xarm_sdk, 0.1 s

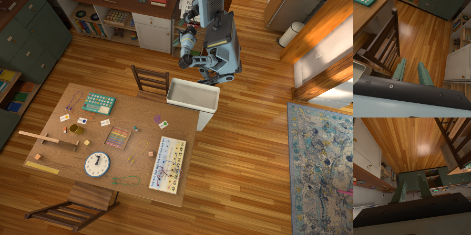R 494 -138 317, 70 9 -71, -13 99 0, 32. L 493 145 318, 70 10 -71, 15 -99 0, 32. Base. Camera 271 1297 1417, 4 -34 -94, -98 -20 4
right.set_servo_cartesian([494.0, -138.1, 317.4, -179.6, 45.0, -172.2])
right.set_gripper_position(244)
left.set_servo_cartesian([493.4, 145.4, 317.6, 179.7, -45.0, 8.8])
left.set_gripper_position(244)
base.move(0.0, 0.0, 0.0)

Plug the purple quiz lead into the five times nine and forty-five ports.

right.set_servo_cartesian([493.4, -137.3, 317.7, -179.6, 45.1, -172.1])
left.set_servo_cartesian([493.0, 146.1, 317.7, 179.6, -45.0, 8.9])
base.move(40.2, -9.2, 3.6)
